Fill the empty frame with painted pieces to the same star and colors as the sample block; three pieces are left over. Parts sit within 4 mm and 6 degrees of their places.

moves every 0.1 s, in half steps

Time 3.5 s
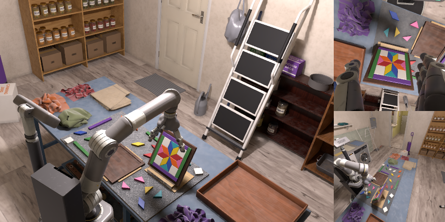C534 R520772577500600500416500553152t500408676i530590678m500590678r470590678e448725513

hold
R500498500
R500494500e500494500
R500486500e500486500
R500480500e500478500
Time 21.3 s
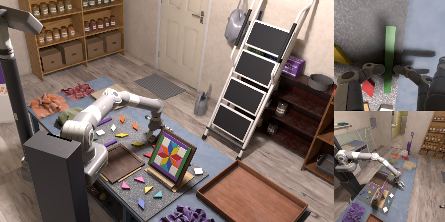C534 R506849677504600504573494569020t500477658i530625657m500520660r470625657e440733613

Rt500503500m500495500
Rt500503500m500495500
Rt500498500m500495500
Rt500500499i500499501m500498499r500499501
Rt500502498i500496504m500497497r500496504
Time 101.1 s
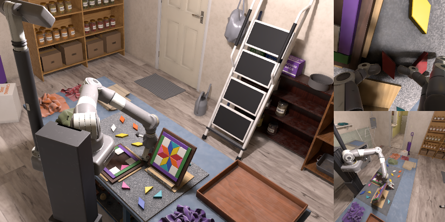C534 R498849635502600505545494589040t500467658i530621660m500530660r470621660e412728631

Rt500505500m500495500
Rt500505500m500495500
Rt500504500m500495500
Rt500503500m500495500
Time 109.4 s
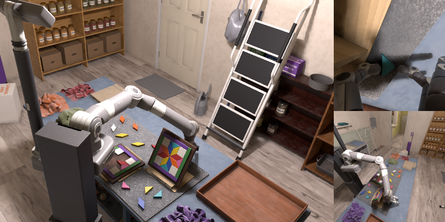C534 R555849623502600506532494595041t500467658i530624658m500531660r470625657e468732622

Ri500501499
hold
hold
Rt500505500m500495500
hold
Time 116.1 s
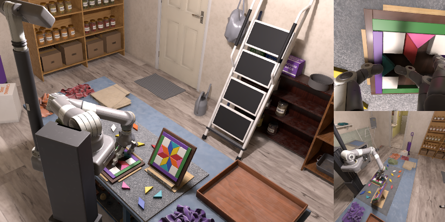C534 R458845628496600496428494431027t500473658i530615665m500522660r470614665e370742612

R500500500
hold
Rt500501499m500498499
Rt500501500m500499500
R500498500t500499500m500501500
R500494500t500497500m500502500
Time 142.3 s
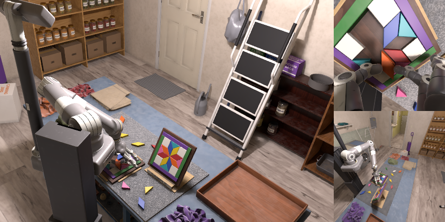C534 R450841605507600500600493499027t500471658i530611668m500521660r470610668e363718611

hold
R501502502
R503504501i500501500m500497499r500501499
R503506501i500501499r500502499
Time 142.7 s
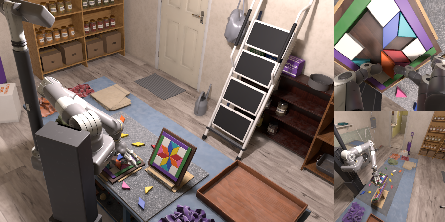C534 R450842605507600500600493499027t500471658i530611667m500521660r470610668e364718611

R500508500i500502499r500503498
R500510500
R500510500i500502498r500502499
R502510499i500501499
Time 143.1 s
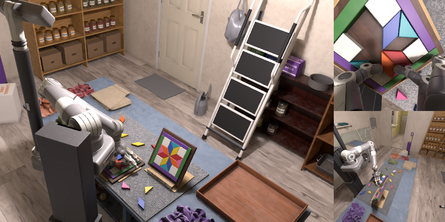C534 R451844606507600500600493499027t500471658i530613666m500521660r470614666e364720611

R505508497r500501499
R504506498
Ri500501499
Rr500501499
hold
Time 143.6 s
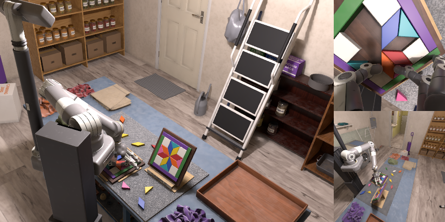C534 R451845605507600500600493499027t500471658i530615665m500521660r470615665e364722612

hold
Rt500501500m500499500
R500498500t500499500m500499500
R500494500t500498500m500502500
R502492499t500497500m500503500
R502486499t500493500i500503498m500510500r500503498
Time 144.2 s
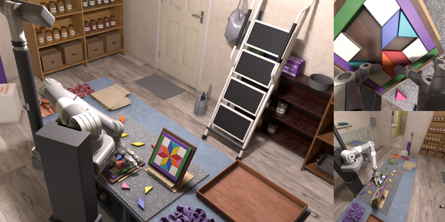C534 R451844605507600500600493499028t500470658i530615665m500521660r470615665e364721612

R503480496i500506495m500511500r500506495
R511478481t500496500i500507494r500507494
R524478462i500506495r500506495
R545480441501502502500i500504497r500504497
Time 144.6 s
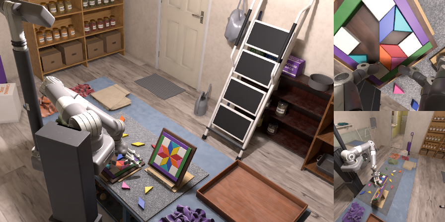C534 R454839601507600500600493499045t500464658i530622659m500533660r470621659e366718613

R564484425i500503498r500503498e564532545
R574488422
R575492424500502500500
R574496422
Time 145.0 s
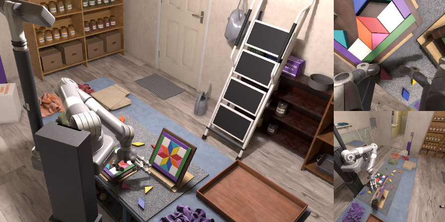C534 R467837586506600500600494498046t500464658i530625657m500533660r470625657e384726624

R573498421
R567500417
R560502413
R551506407498502501500e618560505
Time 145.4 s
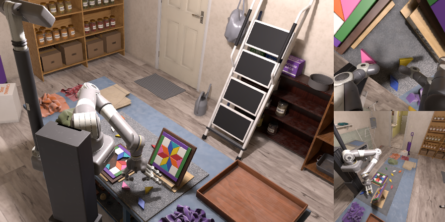C534 R482836568506600500600494498046t500464658i530625657m500533660r470625657e412737630

R539510401e615560496
R522512403499502498500e606554485
R510516411e592550478
R502524435e560546478
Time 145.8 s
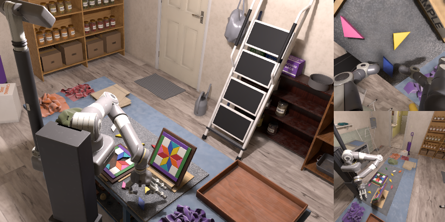C534 R490839544506600500600494497046t500464658i530625657m500533660r470625657e436749627

R496530460e531538481
R496520482e510522489
Re498508496
hold
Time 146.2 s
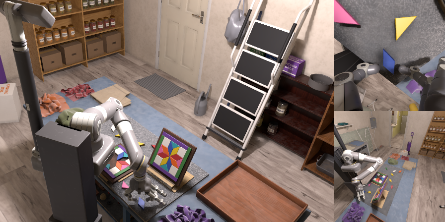C534 R489844538506600500600494496046t500464658i530625657m500533660r470624657e440755625

hold
R502510499t500503500m500497500
R502520499t500500501i500498501m500498499r500499501
R502522499t500500499i500496503m500498499r500496504
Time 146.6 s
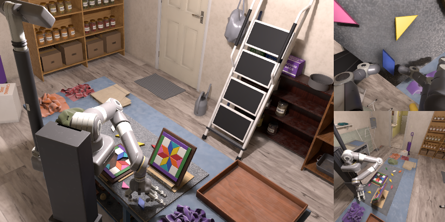C534 R489846538506600499600494496043t500465658i530624658m500531660r470624657e440756624

R502518499t500502500i500501499m500499500r500500499
R500512500t500504499i500499501m500498500r500498501
R498506501t500502500i500502498m500500501r500503498
Rt500502500m500499500
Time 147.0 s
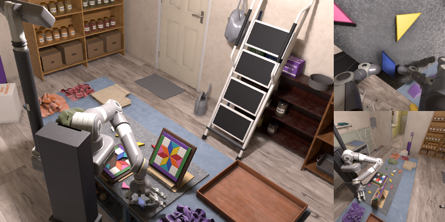C534 R489849538506600499600494496040t500467658i530623658m500530660r470623658e440758624

hold
hold
Rt500505500i500501500m500495500
hold
Rm500495500
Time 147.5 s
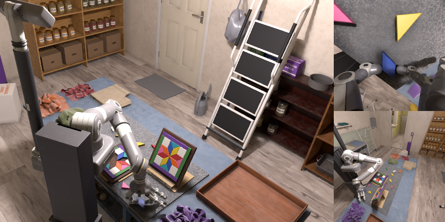C534 R489849538506600499600494496033t500470658i530626656m500527660r470625657e439758624

Rt500503500m500495500
Rt500503500m500495500
Rt500503500m500495500
Rt500499499m500499499
Rt500500498i500497502m500497498r500495504
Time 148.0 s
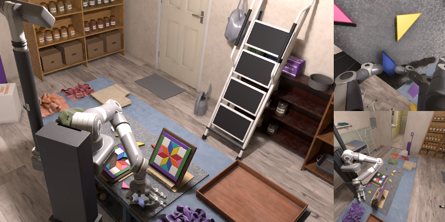C534 R489849538506600499600494496027t500473659i530625657m500523661r470625657e439757624

Ri500495504r500493506
R500498500t500502499i500495504m500496499r500493506
R500492500i500498501m500497499r500493505
R500486500i500501499r500493505
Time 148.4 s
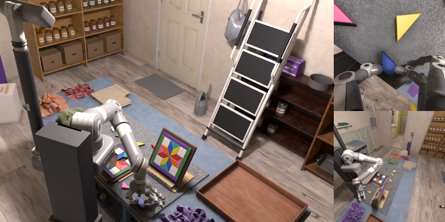C534 R489848538506600499600494496027t500472658i530614666m500522660r470617663e440757624

R500474500r500494504
R501456497i500504497
R502456513500502500500
R499470536501508502500e468466517
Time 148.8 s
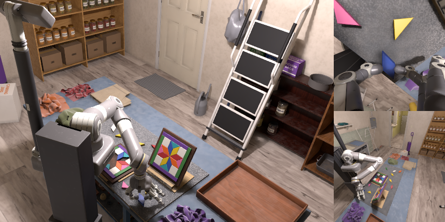C534 R489840539506600499600494496027t500472658i530614666m500522660r470612667e440752626

R495480569501516502500e431456522
R487482597500522500500e397436525
R479486612500526500500e380430518
R469490615500528500500
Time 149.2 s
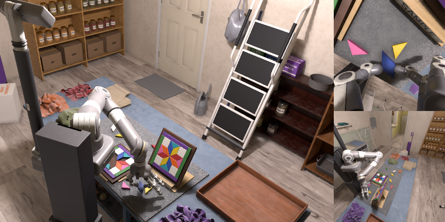C534 R487836559506600499598494479027t500472658i530615665m500522660r470611667e420739631

R458492611500530500500
R446496606500530500500
R436500597500530500500
R425502589500530500500e383450461
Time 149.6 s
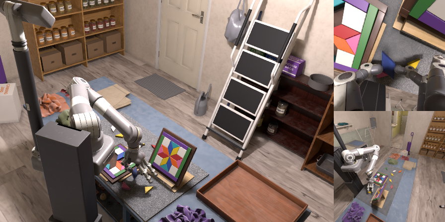C534 R475835583505600497590494457027t500472658i530615665m500522660r470611667e392725627

R415504581502530499500e390456451
R406508572502530499500e397458443
R403512562501528502500e411464443
R404514550501526502500
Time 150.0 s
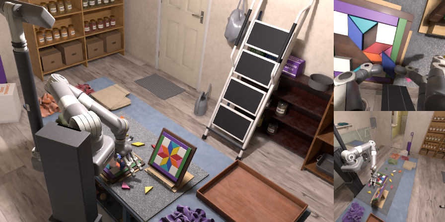C534 R455837600505600496578494438027t500472658i530615665m500522660r470611667e369715615

R420518536500520500500
R443522521500512500500
R470518512501508502500
hold
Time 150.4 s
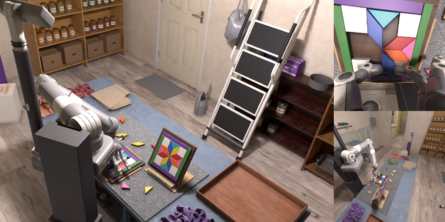C534 R442841605505600496570494429027t500472658i530615665m500522660r470611667e359713607

R500502500
hold
hold
R501502502
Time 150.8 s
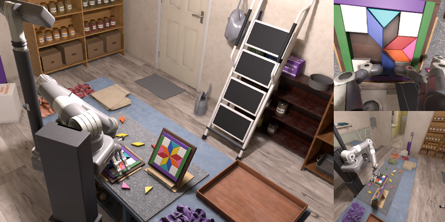C534 R442841605504600496570494429027t500472658i530615665m500522660r470611667e360713607

R503504501t500502500
R503506501i500502498r500501500
R500508500r500501499
R500510500i500503497r500502499
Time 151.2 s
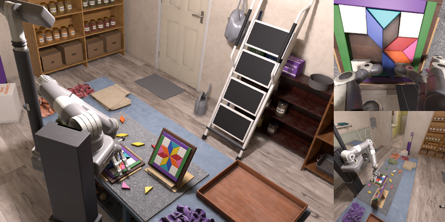C534 R442843606504600496570494429027t500472658i530614666m500522660r470612667e360714608

R500510500
R501510497r500502499
R500510496500502500500i500506495
R498506496
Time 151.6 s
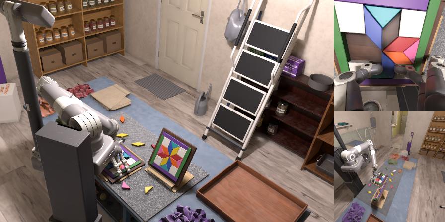C534 R442845605504600496570494429027t500472658i530613667m500522660r470614665e360716608

hold
R500500500r500501499
hold
hold
Rt500501500i500503498m500499500
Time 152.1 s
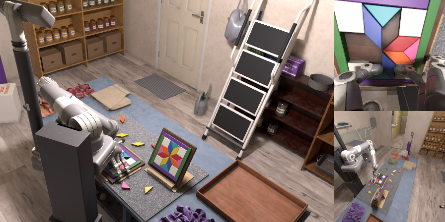C534 R442845605504600496570494428027t500472658i530614666m500522660r470615665e360717608

R500498500t500500499i500501500m500499500r500499501
R500494500t500498500m500502500
R500490500t500497500m500503500
R502476499t500494500i500501499m500507500r500501499e493482495
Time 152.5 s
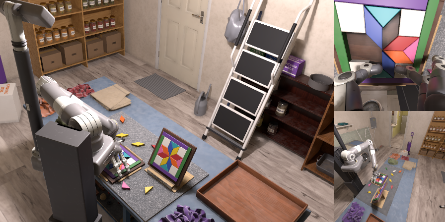C534 R442843605504600496570494428031t500470658i530614666m500524660r470614665e360715608

R502464499t500493500i500506495m500510500r500506495
R499474498i500508494r500508494
Ri500508494r500507494
Ri500505496r500505496
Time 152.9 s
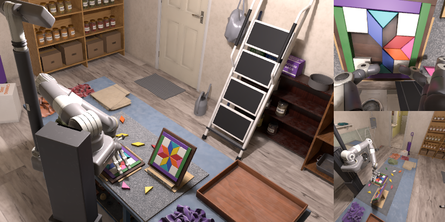C534 R442839605504600496570494428045t500465658i530623659m500533660r470622660e359711607

Ri500502498
Rr500504496 B499500500
Ri500502498r500502498 B490500500
Rr500502498 B476500500
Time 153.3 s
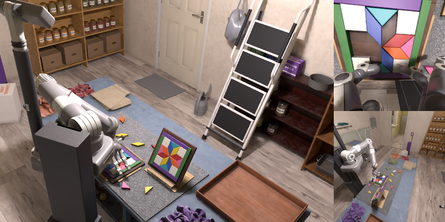C534 R441839603504600495570494428046t500464658i530622660m500533660r470622659e359711606

Ri500504496 B465500500
B464500500
B472500500
Ri500504496
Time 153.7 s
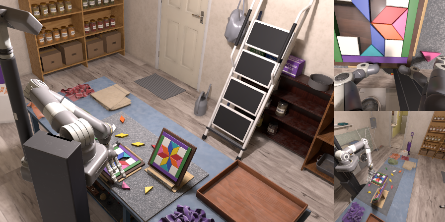C534 R436839589504600496570494428046t500464658i530622660m500533660r470623659e354711592

Ri500503497
hold
hold
hold
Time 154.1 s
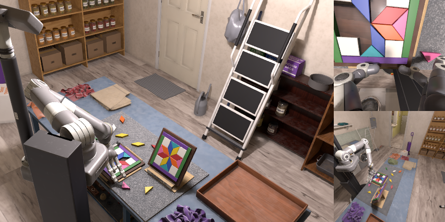C534 R436839589504600496570494428046t500464658i530621660m500533660r470623659e354711592

Ri500503497
R501500502
hold
Ri500503497
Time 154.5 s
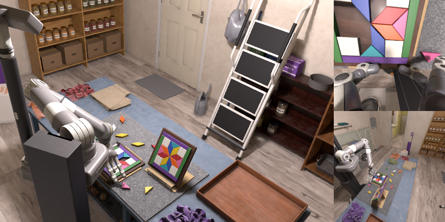C534 R436839590504600496570494428046t500464658i530620661m500533660r470623659e354711592

hold
R502500499500498500500t500503500i500505495m500497500r500502498
R510498493500486500500t500501500i500505496m500498499r500501499
R519496484500470500500i500503497m500498499r500499501
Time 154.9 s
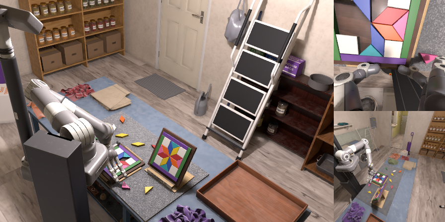C534 R438839588504600496575494434043t500465658i530620661m500531660r470622660e354712592

R528496475500452500500t500502500i500505495m500499500r500502498
R538496468500438500500i500505496r500504497
R542496467500434500500i500505496e511542513
R542498467500436500500i500505496e511546513
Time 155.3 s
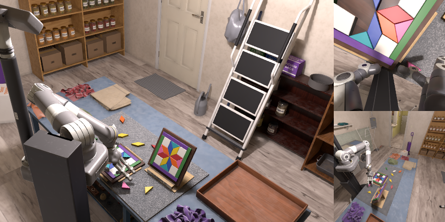C534 R446838582506600498597494476041t500467658i530622659m500531660r470624657e356718594

R539500466500436500500i500503497r500501499e519546515
R540500467500434500500e526550516
R542502467500434500500i500502498
R539506466500436500500i500504496
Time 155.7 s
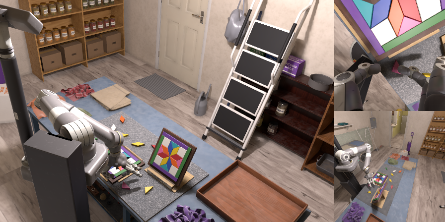C534 R455838574506600501596494526041t500467658i530622660m500531660r470625657e362730598

R539508466500438500500
R538508468500440500500e543558515
R530516475501452502500
R519528484501470502500i500503497
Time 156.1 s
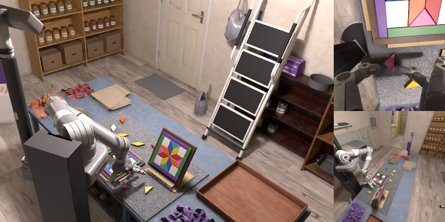C534 R462841568504600504578494562041t500467658i530622660m500531660r470625657e371742602

R510524493500484500500
hold
hold
hold
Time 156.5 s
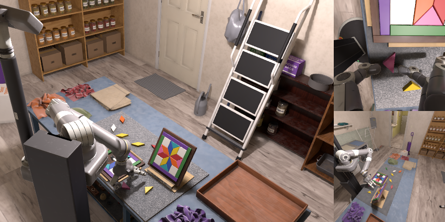C534 R463844567504600504575494566041t500467658i530621660m500531660r470625657e373745602

R502510499i500503497e504500503
R503520496e510502506
R502522499e511496510
R500518500502500499500i500503497e513494509
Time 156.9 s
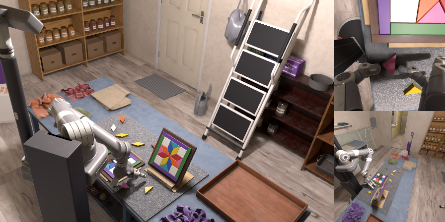C534 R463848567504600504575494566041t500467658i530620661m500531660r470625657e375745603

R500512500e507496505
R500506500e501498502
R500502500i500503497
hold
Ri500503497
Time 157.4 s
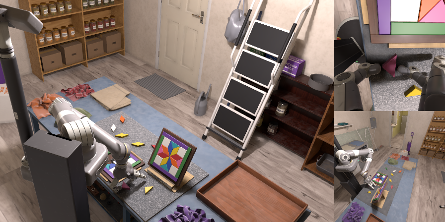C534 R463849567505600505575493565041t500467658i530618663m500531660r470625657e376745604

Ri500507494
Rt500505500m500496500
Rt500506500m500495500
Rm500495500
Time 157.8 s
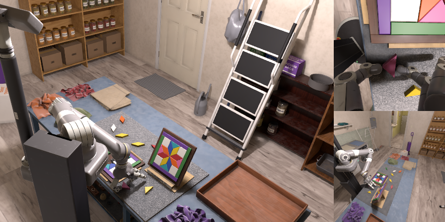C534 R463849567505600505575493565035t500470658i530624658m500528660r470625657e376745603

Rt500504500m500495500
Rm500495500
Rt500503499m500495500
Rt500500499m500499500
Ri500499501m500497499r500498502
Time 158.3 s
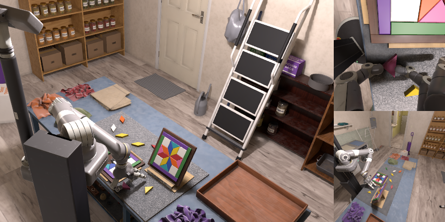C534 R463849567505600505575493565027t500473658i530625657m500523660r470625657e376745603

Ri500496503m500497498r500493506
Rt500501499i500494505m500496498r500493506
R500496500i500495504r500494505
R500490500i500493506m500497499r500495504
